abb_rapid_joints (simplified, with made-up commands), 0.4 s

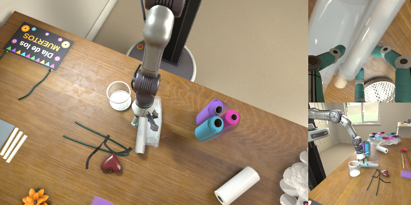R joints -8 86 65 17 82, 535 71 21, 20 3 -98, 28 -96 3, 42, tips 0 -30 123, 23 13 123, -23 13 123. Torso joints 734. Camera 721 132 774, -33 -5 -94, -37 92 8
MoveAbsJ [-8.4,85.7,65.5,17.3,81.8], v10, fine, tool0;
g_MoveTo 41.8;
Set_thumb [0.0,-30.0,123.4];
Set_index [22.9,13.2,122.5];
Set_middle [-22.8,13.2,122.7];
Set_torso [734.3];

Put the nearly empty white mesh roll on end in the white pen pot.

MoveAbsJ [-8.3,84.1,67.2,17.1,81.8], v20, fine, tool0;
g_MoveTo 26.0;
Set_thumb [0.0,-22.1,121.7];
Set_index [16.3,9.6,120.5];
Set_middle [-16.2,9.5,120.6];
